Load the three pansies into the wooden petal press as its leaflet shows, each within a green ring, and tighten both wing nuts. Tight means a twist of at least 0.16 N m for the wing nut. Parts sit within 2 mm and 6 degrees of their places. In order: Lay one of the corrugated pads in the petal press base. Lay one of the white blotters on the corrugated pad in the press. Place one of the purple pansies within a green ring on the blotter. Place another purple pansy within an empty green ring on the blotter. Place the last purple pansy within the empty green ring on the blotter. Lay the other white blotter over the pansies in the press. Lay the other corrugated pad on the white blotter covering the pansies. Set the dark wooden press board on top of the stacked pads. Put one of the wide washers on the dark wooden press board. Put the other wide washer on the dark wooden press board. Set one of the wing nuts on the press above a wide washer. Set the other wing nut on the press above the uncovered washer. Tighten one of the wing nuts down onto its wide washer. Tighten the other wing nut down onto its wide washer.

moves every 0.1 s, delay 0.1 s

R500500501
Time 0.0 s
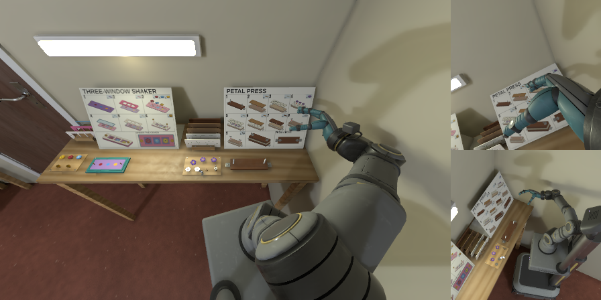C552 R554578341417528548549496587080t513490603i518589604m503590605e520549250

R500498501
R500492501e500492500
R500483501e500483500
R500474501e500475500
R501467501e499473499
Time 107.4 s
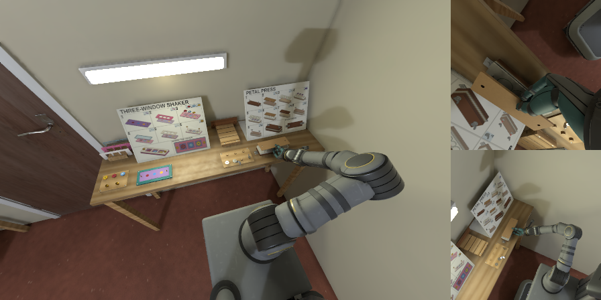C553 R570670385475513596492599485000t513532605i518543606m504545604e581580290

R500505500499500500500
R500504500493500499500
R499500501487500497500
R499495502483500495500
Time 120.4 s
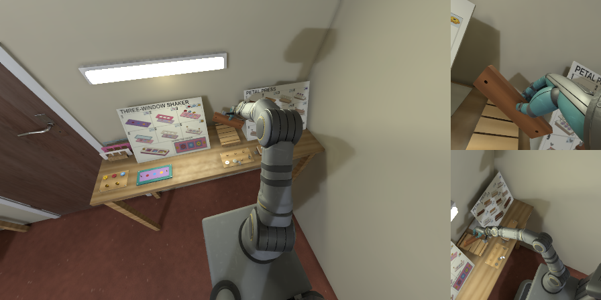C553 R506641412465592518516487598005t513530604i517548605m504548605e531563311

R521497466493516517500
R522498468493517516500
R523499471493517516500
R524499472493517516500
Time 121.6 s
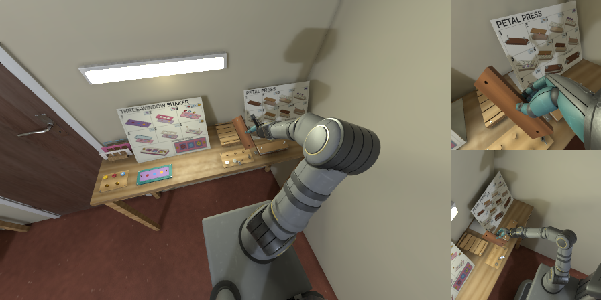C553 R529641386432566532564531570005t513530604i517548605m504548605e549555291

R524507489494518515500
R524507490494518515500
R524508492494518515500
R524508494495518515500
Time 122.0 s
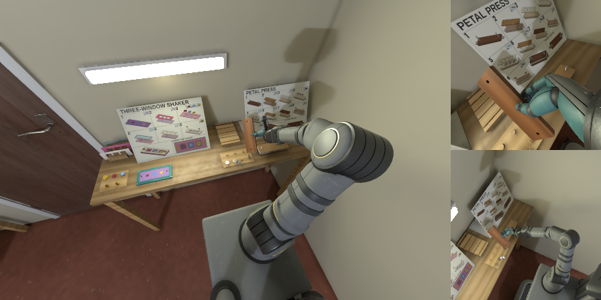C553 R536643383429558541570546556005t514530604i517548605m504548605e551555289

R524509495495518514500
R523509496495518514500
R523509497494518515500
R523509499495518515500
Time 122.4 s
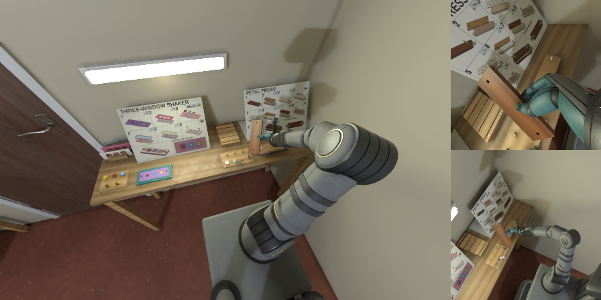C553 R544646382430548553570561537005t514530604i517548605m504547605e553555288

R522509500495518514500
R522510500495519514500t500513496m500496498
R521510500495519514500
R520510500495519514500
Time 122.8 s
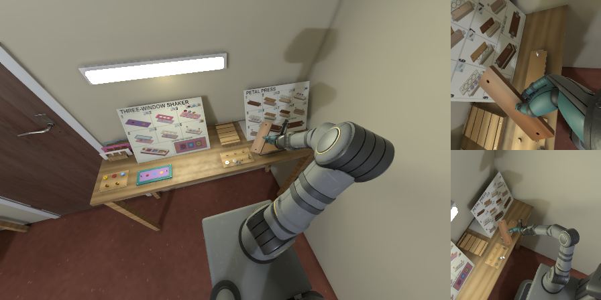C553 R552649382436539567563576516005t513530605i517548605m504547605e554557291

R520510501495519514500
R519510502495519514500
R518511502495519514500
R517511503495519513500
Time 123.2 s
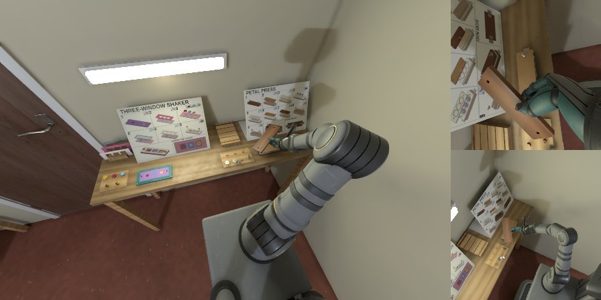C553 R559653383447533578551586498005t513530605i517548605m504548605e555558293

R516511503495519513500
R516511504495519513500
R516512504495520514500
R515513504495519513500
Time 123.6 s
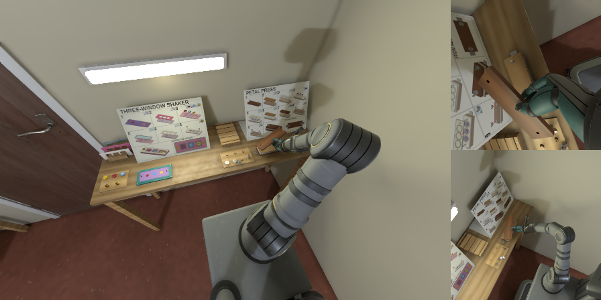C553 R565656384458531585537592485005t513530605i517548605m504548605e555560296

R513515504496517512500
R510517503496515510500
R506517502497512508500
R503516501498509505500
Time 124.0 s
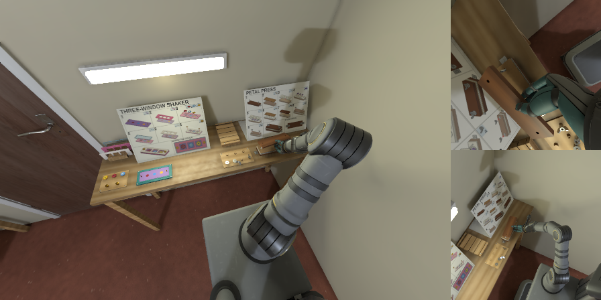C553 R570662386473531591519595474005t513530605i517548605m504548605e557563301

R501511500
R500506500
hold
hold
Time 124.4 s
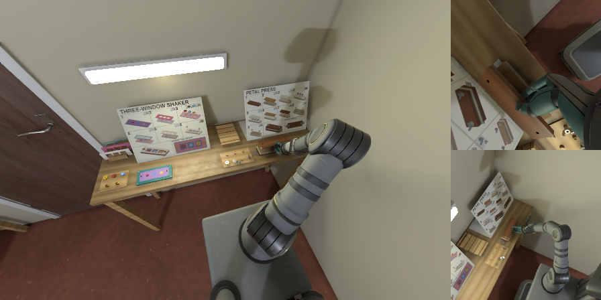C553 R570665386476531592516595472005t513530605i517548605m504548605e559565302

Rt499513496i500492497
hold
R500499500500500501500
hold
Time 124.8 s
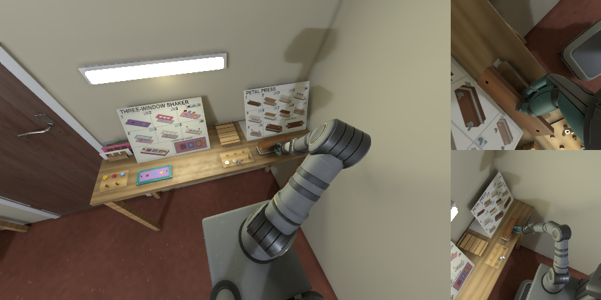C553 R570665386476531592516595472005t512530605i518548605m504548605e559565302

hold
hold
R500502500501501501500
R499504500502503503500
R499504500503504504500
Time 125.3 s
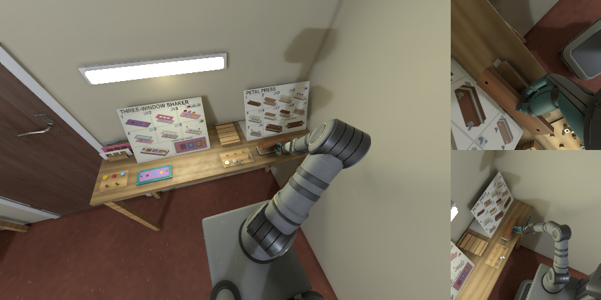C553 R570665385476530592514595473005t512530605i518548605m504548605e560566302

R499503500503503504500
R500502500t501513495m500496499
hold
hold
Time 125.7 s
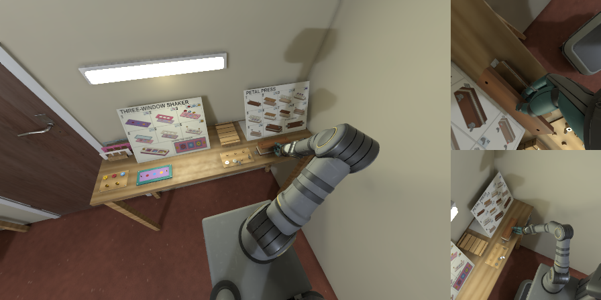C553 R570666385478527594509596475005t512530605i518548605m503548605e564567300

hold
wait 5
R499500501
R499501501
hold
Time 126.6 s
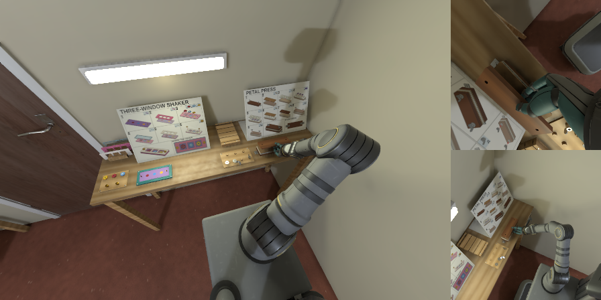C553 R570666386478526594509596475005t512530605i518548605m503548605e564567300

hold
hold
R500500500499499501500
R501500500497498502500
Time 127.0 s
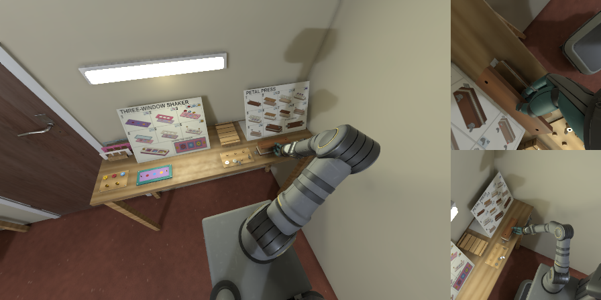C553 R570667386478526594509596475005t512530605i518548605m503548605e564568300

R501500500497498502500
R501501500
R500502500
R500503500
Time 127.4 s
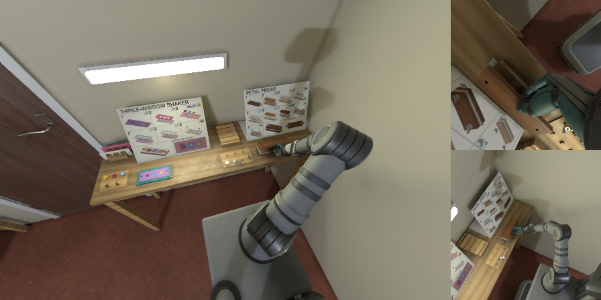C553 R570667385475529593508596473005t512530605i518548605m503548605e561567302

hold
R500502500
R500502500
R500503500
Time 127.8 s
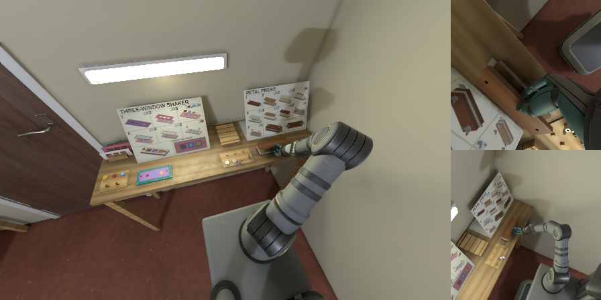C553 R570668385475529593508596472005t512530605i518548605m503548605e562568303

hold
hold
hold
Rt502513495i500493497m500495497
hold
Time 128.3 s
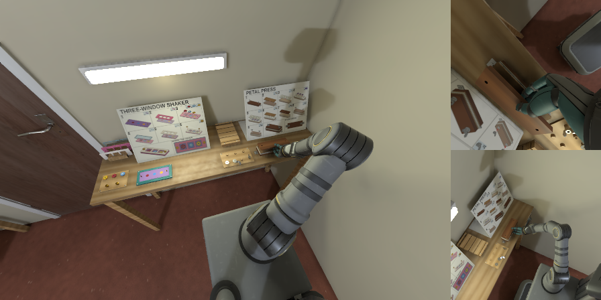C553 R570669385476529593508596472005t512530605i518548605m503548605e563568303

hold
hold
Rt501510497i499495499m500497499
Rt500503499i500498500m500499500
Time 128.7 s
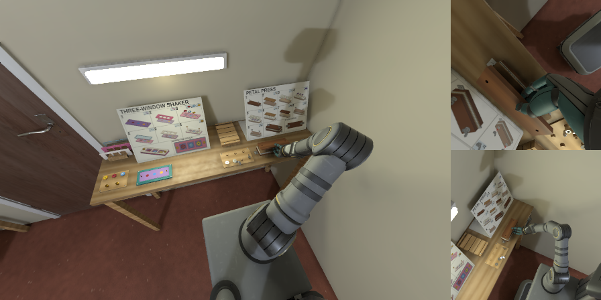C553 R570669385475529593508596472005t513530604i518548605m503548604e563568303

Rt500499500i500501500m500501500
Rt500499500m500501500
Rt500498500i500502500m500502500
Rt500498500i500502500m500502500
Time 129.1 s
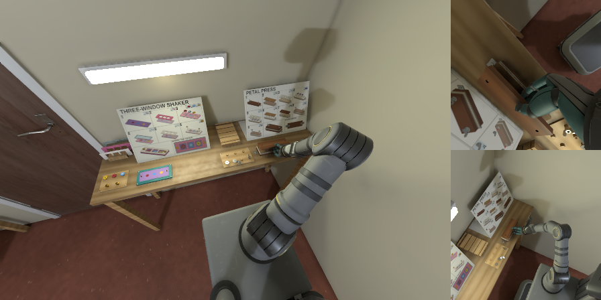C553 R570669385475529593508596472008t513528605i518549605m503549605e563568303

hold
hold
Rm500501500
Rm500501499
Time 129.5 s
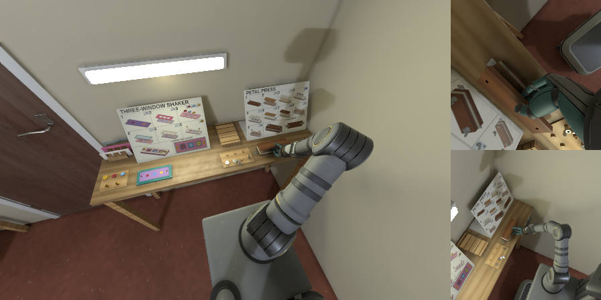C553 R570669385475529593508596473012t513526605i518552605m503551605e563568303

R500499500
Rm500500499
R500498500t500499500i500500499
R500499498
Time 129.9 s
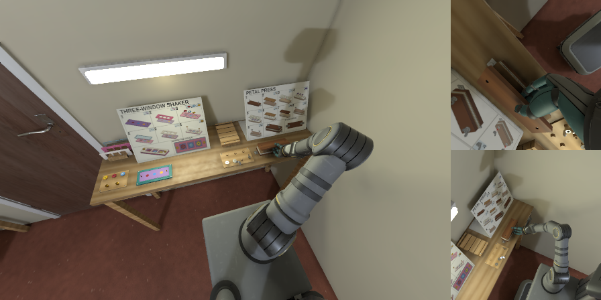C553 R570669385475529593508596473013t513526605i518552605m503552604e562568303

R501499497t500497500i500502500m500502501
R501500494i500504500m500503501
R502500493t500497500i500504501
R502500491
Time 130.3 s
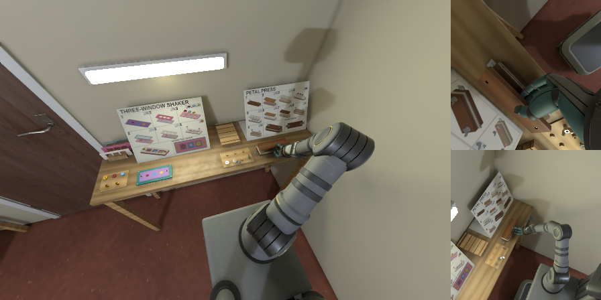C553 R570668384476529593508596473017t513524605i518554605m503554605e563568302

R503499489m501501500
R502498488i499500500
R502496487
R500494489
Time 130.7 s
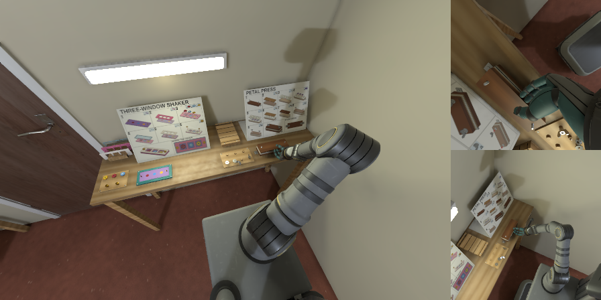C553 R571668381476529593508596472021t513523605i518556605m503556605e563567300

R499493491
R498493495
R498495497
R498497499
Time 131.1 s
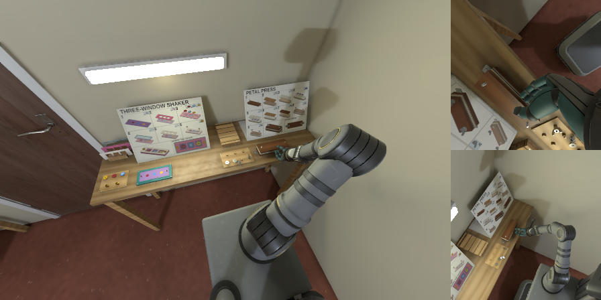C553 R571666377476529593508596473021t513523605i517556605m504556605e562564297

hold
hold
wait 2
Rt500497501i500505501m500497498
Rt500487502i499515502m500487488
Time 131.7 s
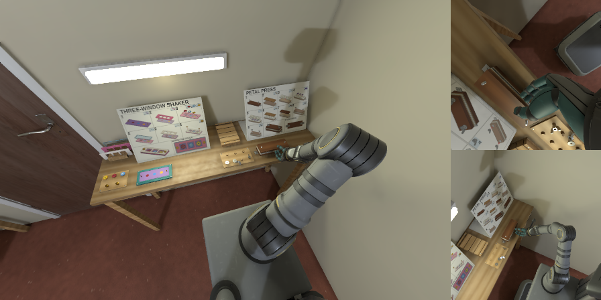C553 R570665377475529593508596473021t513523605i517556605m504556605e561563297

Rt500475500i497526500m501483474
Rt500472498i495526498m501484466
Rt500478497i496518497m501493473
hold
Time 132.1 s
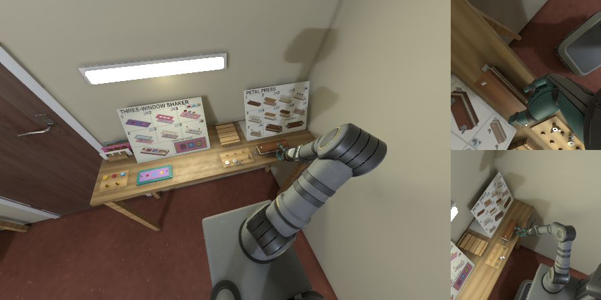C553 R570665377475529593508596473045t512502606i515580606m505538580e561563297

Rm500499494
Rm500500496
R500498500t500502501i500497501
R499494500500496497500t500507501i500493499
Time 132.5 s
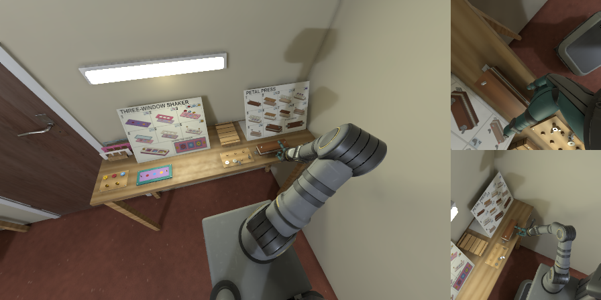C553 R570665377475529593508596473059t512490603i513587604m505536564e561563297

R497489500501492494500t500510498i500488493
R495487500503487491500t500511494i500488489
R494487500504483488500i500490487
R492491499504481487500i501491492
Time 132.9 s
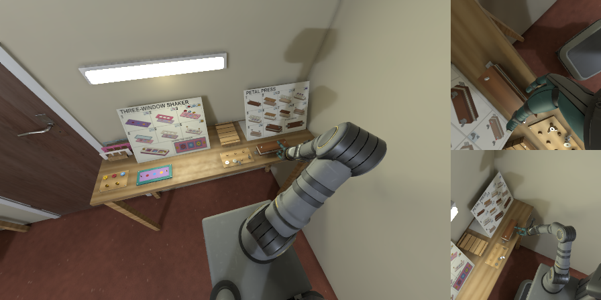C553 R570662377470529591515596475044t512499602i513574599m505536563e559562296

R490494499504481486500t497499492i501491496
R488497499504481486500i500497499
R488499499504481486500t499500488i500496500
R487500499504481485500t500506492i500498500e506501494
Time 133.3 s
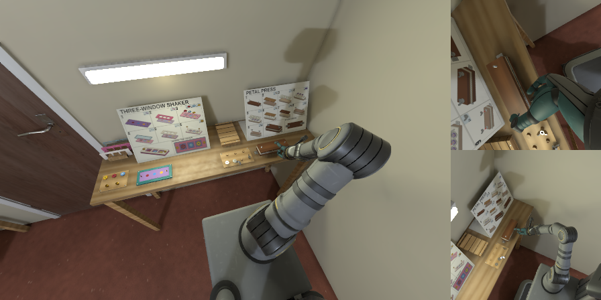C553 R565660376454531583537592486031t513507597i513564591m505536563e559560293

R487500499504481485500t501510495e506501493
R487499500504481486500t500501500i500498499m500500499e506501493
R487499500503481486500t500497500i500499500e505501494
R486499500503481486500t500502499e506501495
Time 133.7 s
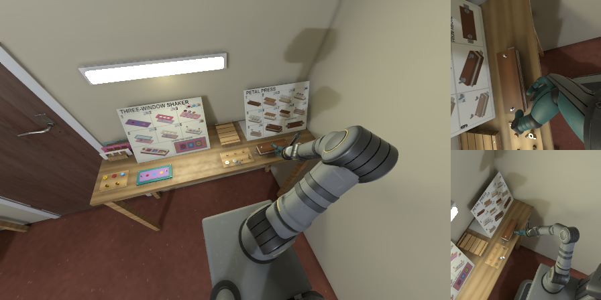C553 R561660376442536573554584501024t513513592i514561591m505536563e561561291

R486499499504481486500t500503498i500499500e506501494
R486499499504481486500t500507498i500496499m500500498e507502494
R487499500504481486500t501503499i500501500m501500500
R486499500504481486500t500502500i500499500
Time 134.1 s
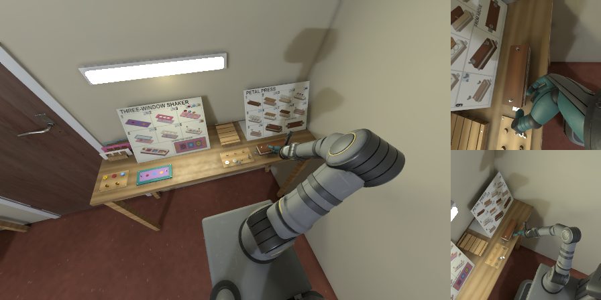C553 R556660375434544560565574518019t513516590i514559591m505536561e563561289

R486499500504481486500i499503501m500500501
R486498499504481486500
R486498500504481486500i500502500
R486499500504481486500
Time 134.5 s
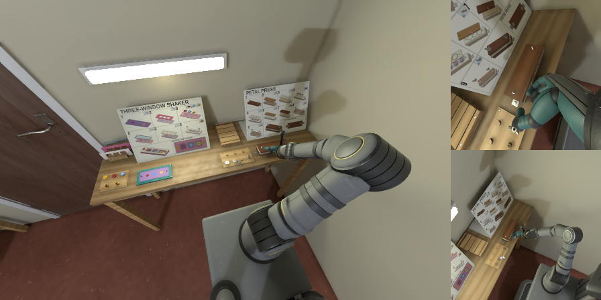C553 R551660374430552549570563534019t513517591i514561592m505536562e565562288

R485499500504481486500
R485499499504481486500
R485498499504481486500
R485498500504481486500
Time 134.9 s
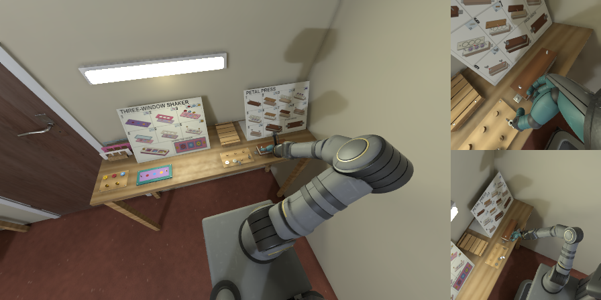C553 R547660373430562536570549553020t513517591i514562591m505536562e566562288

R486499500504481485500
R485499500504481485500
R485499499503481485500
R485499499503482486500
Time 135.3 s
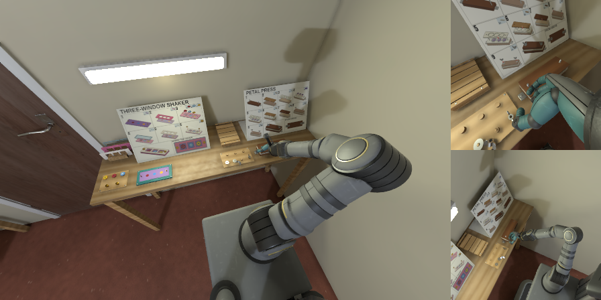C553 R541660373436573522562532572020t513517591i514562591m505536562e564562288

R484499499503482486500
R484499499504482486500
R484498499504481485500
R484498499504481485500
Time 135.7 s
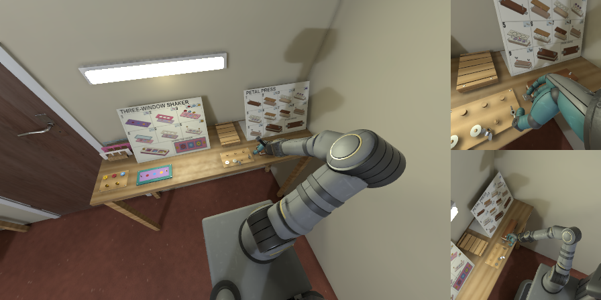C553 R537660372444582514551521583020t513517591i514562591m505536562e562560290

R484499499504481485500
R485499499504482485500
R485499499504482485500
R484499499504482485500
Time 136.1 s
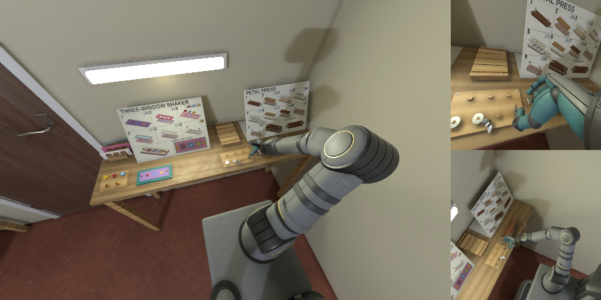C553 R531660371459591506532508594020t513517591i514562591m505536562e557558291

R484499499503481485500
R484499499503481486500
R484499498504481485500
R484500498504482485500
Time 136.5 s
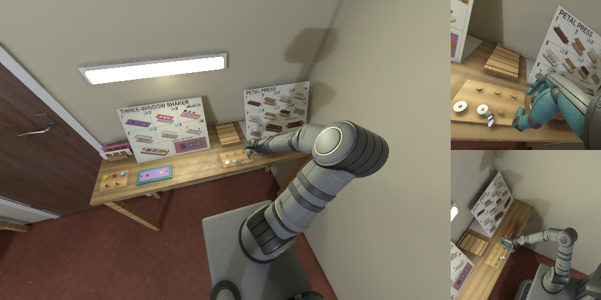C553 R527660370473596503514501599020t513517591i514562591m505536562e553557292

R484500498504482485500
R484500498503482486500
R484500498503481486500
R484499498504481485500
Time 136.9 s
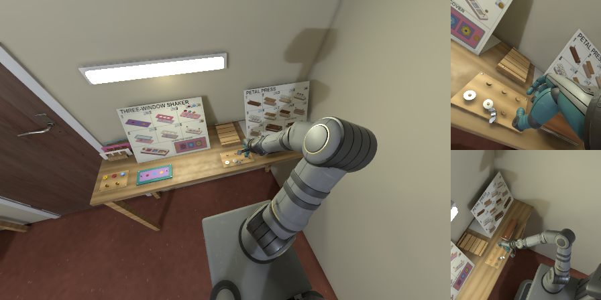C553 R522660370491600504489495599020t513517591i514562591m505536562e547555294

R484500498504481485500
R485502498504482485500
R485506497504482485500
R485514497503483486500e493504513
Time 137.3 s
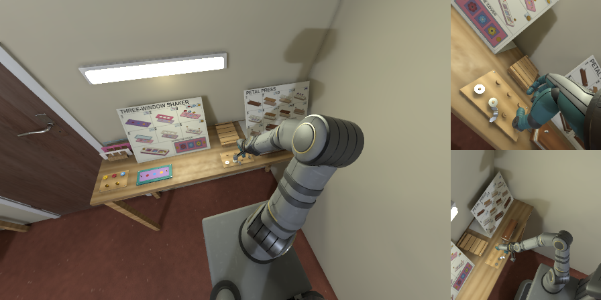C553 R517660369508599508466495594020t513517591i514562591m505536562e541554295

R486521497503484487500
R488528498503486489500
R491531498502489491500
R493530499502491493500
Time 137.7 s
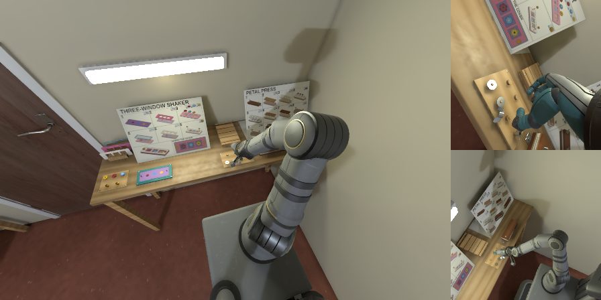C553 R513666368519597514451497587020t513517591i514562591m505536562e541556300

R494526499501493495500
R496516500501496497500
R499508500
R500502500
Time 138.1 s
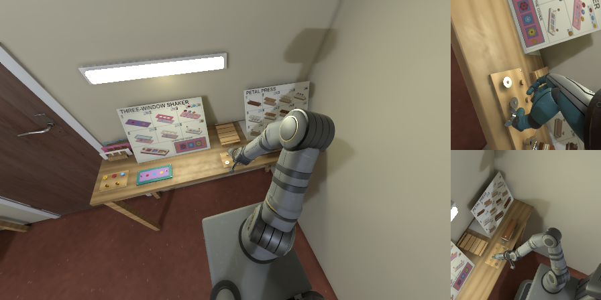C553 R511675368525595518443499582020t513517591i514562591m505536562e542562308

hold
hold
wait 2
R501506501
R502511501499499499500
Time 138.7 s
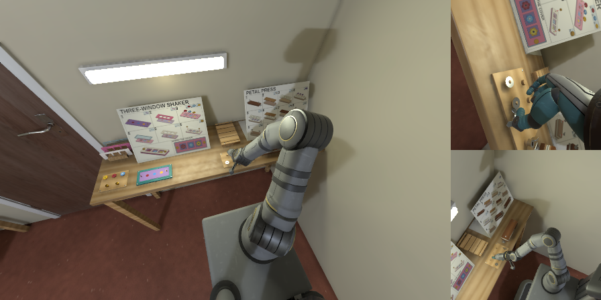C553 R511676368525595518443499582020t513517591i514562591m505536562e542562309

R502514502
R502512502
R501508501
hold
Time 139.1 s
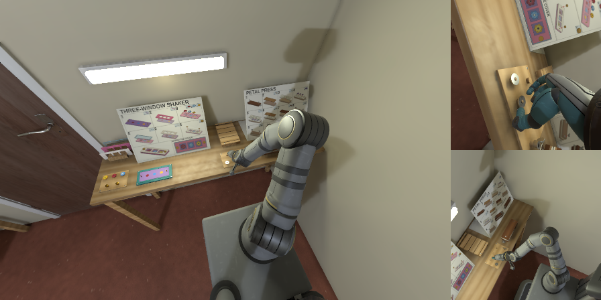C553 R512680368526595518442501581020t513517591i514562591m505536562e543565312

hold
Rt501503500i500498500
Rt501505500i500495500
hold
Ri501495500
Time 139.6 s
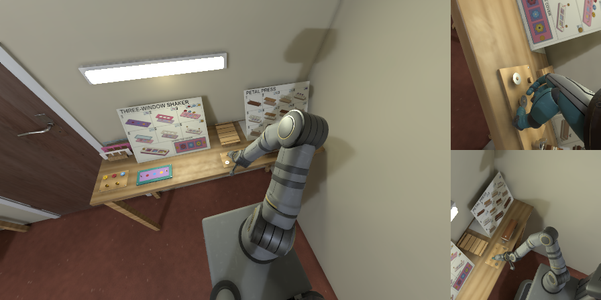C553 R512680368526595518442501581015t514520591i514559591m505536562e543566313

Rt500502500i500495500
hold
Rt500502500i500495501
Rt501503500i501495500
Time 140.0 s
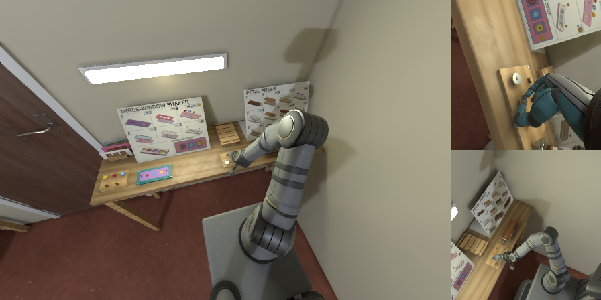C553 R512680368526595518442501581010t514522591i515554591m505536562e543566313

Rt500502500i500497500
Rt500500499i500498498
Rt500502498i500497498m500500498
R501499500m500500497
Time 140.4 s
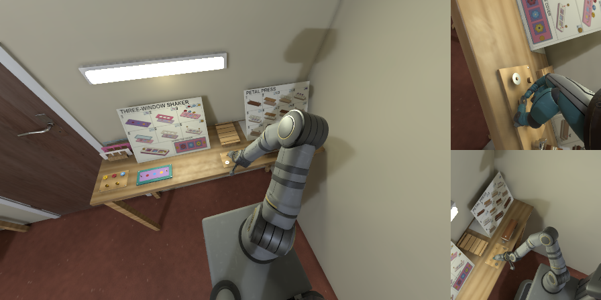C553 R512680368526595518442501581008t514523591i515552592m505536562e543566313

R501496501t501504499i501496499
R500494501m500500497
R500493500t500503499m500500497
R500495500
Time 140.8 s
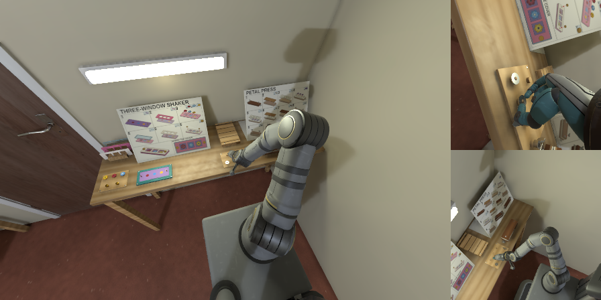C553 R512679368526595518442501581008t515524591i515552592m505536558e543565311

Rt500504498m500500497
hold
hold
hold
